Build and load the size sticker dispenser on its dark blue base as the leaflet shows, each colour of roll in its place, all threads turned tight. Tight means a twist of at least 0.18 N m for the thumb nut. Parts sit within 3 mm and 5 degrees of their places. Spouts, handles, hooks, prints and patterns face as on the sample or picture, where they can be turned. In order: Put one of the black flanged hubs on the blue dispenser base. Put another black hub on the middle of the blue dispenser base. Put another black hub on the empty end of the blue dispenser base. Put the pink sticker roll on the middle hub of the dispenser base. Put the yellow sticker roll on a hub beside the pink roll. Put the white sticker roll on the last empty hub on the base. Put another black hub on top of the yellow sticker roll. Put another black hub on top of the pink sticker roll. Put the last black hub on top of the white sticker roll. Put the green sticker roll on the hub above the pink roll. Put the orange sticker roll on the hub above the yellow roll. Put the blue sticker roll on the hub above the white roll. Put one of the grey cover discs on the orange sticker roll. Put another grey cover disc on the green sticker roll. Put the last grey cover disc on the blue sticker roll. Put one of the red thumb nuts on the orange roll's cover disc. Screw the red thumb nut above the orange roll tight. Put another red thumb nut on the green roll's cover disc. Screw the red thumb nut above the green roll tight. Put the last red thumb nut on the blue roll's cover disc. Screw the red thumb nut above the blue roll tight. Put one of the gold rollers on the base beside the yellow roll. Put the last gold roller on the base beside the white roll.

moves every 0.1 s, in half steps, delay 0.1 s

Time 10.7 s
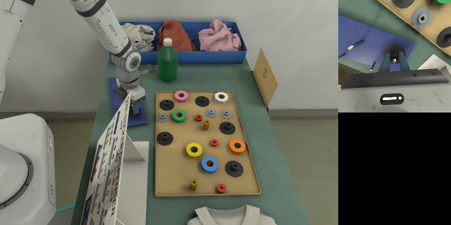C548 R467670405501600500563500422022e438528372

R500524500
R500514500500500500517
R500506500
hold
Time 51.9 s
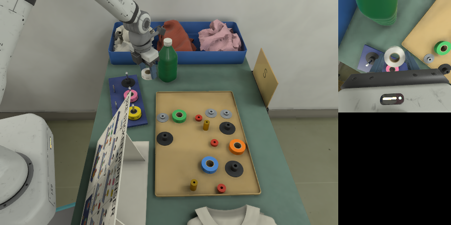C548 R477653441511599510569500428052e435532379

R402494549
R415506543
R443520530
R473524514
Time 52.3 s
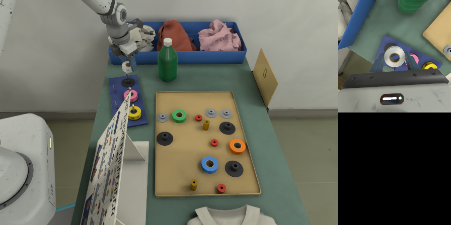C548 R460653449511599510569500428052e425530384

R494516503
hold
R500500500
R500500500
hold
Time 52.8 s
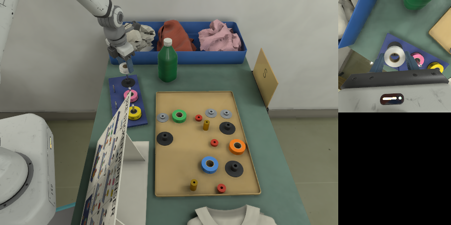C548 R457656451510599510569500428052e424532386

R500504500
R498512499
R498520499501498498500
R500526500
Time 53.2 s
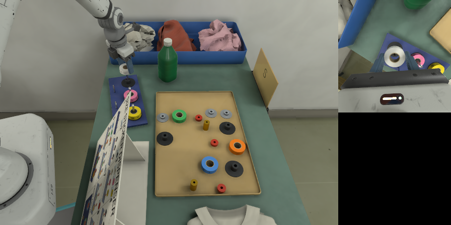C548 R457658451510599510569500428052e424533387

R500530500
R500532500
R500532500
R500530500
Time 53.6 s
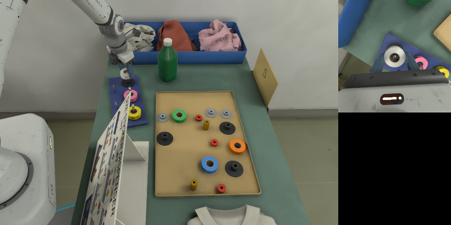C548 R457664451511599511570500428052e425536389

R500530500
R500526500
R500524500
R498522499
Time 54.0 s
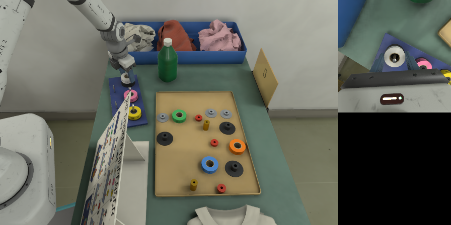C548 R457669452511599511570500428052e426539392

R500520500
R500514500
R500508500
hold
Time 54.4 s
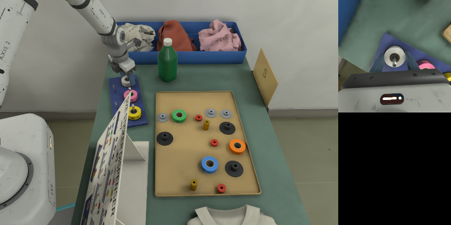C548 R457673452511599511570500428052e427542394

hold
R500502500500500500515
hold
hold
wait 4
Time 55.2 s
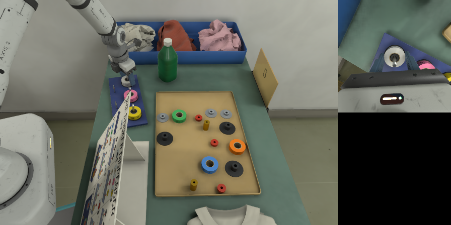C548 R457673452511599511570500428057e427542394

hold
hold
hold
R500494500
R500482500
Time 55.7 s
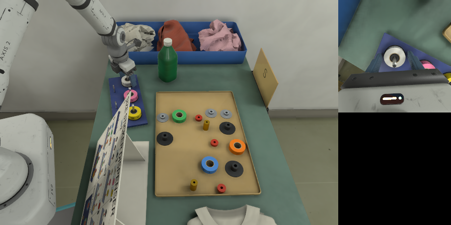C548 R457674452511599511570500428067e427542394

R500460500500502500500
R498436499500506500500
R502424492499512502500
R510428478499520502500
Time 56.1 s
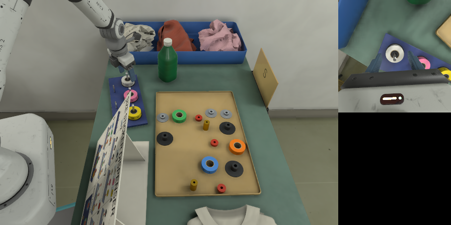C548 R457664451511599511568500427067e425538391

R524448458498528503500
R537470436498534503500
R543490421497536505493
R544502419498538503500
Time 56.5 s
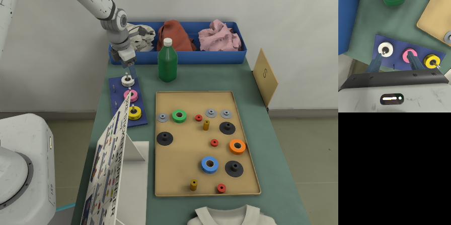C548 R462655442511599508552501415067e425530383

R541508425498538503483
R540510426498538503500
R539510428498538503491
R539510428498538503500
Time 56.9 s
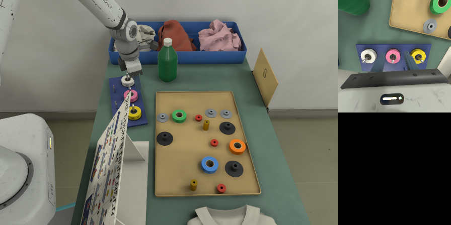C548 R469656428509599504531501405050e431527376

R537510429498538503500
R539510428500538504500
R539510428500538504500
R539510428500538504500
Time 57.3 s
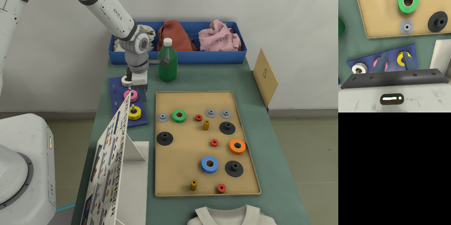C548 R478659412507600501501501400043e437526370

R539510428500538504500
R540510426500538504500
R541512425500538504500
R543516421501538503500
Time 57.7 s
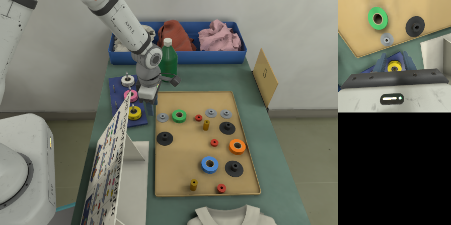C548 R487661397503600500474501403043e443526364

R543522421501536503500
R541530425501534503500
R531534442501524503500
R519532467
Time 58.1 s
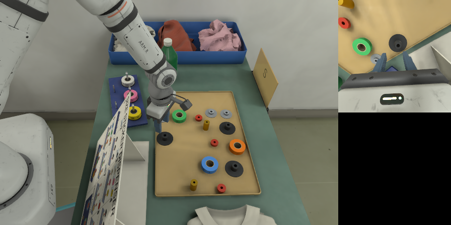C548 R495666382501600501451501413043e451528357

R507522488
R499510497498500499500
hold
hold
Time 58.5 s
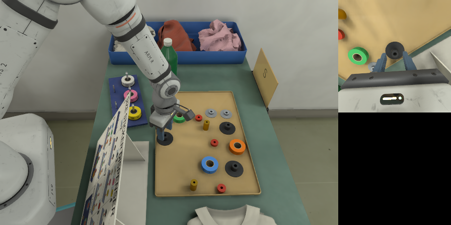C548 R497670379501600500449501414043e456531355

hold
R500506500
R501514498
R501524498
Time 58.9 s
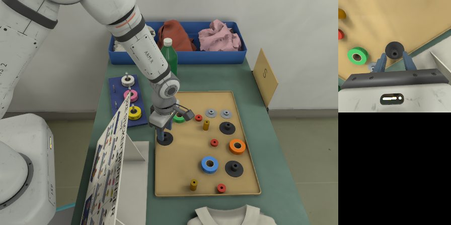C548 R497671379501600500449501414043e456531356

R501526498500500500488
R500524500
R500520500
hold
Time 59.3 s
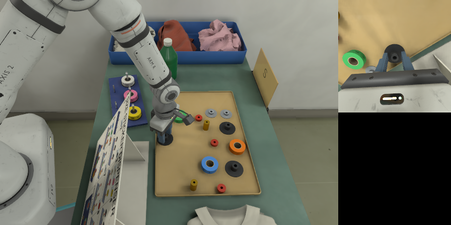C548 R497676379501600500449501414031e458535357

hold
hold
R500500500500500500487
R500500500
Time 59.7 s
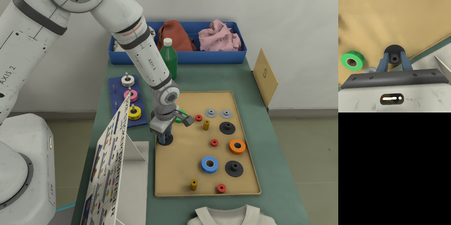C548 R497677379501600500449501414026e459536357

hold
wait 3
R500488500
R499472502
R495450516
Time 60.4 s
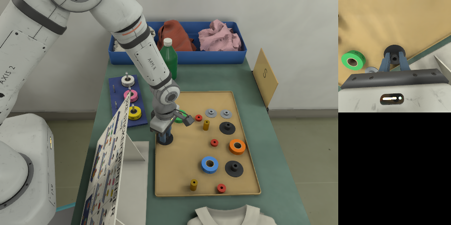C548 R497675379501600500449501414022e459535357

R488436532
R478438561
R468448583
R451456589
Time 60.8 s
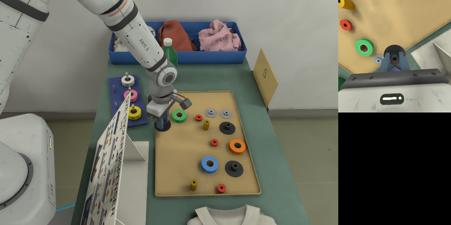C548 R494664387501600500449501414022e451529357

R435456580502502501500
R417458560
R409462542
R415478527
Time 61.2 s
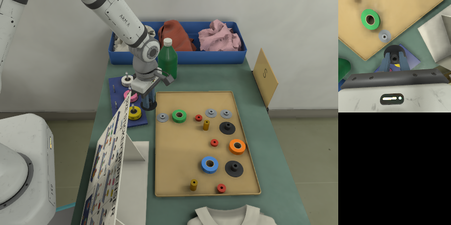C548 R480655402501600501448501414022e440524363

R429498514
R457516507
R482524503
R497518501
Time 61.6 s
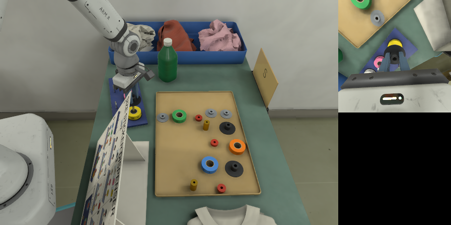C548 R467655405501600501448501414022e432520364

hold
hold
hold
hold
R498506499
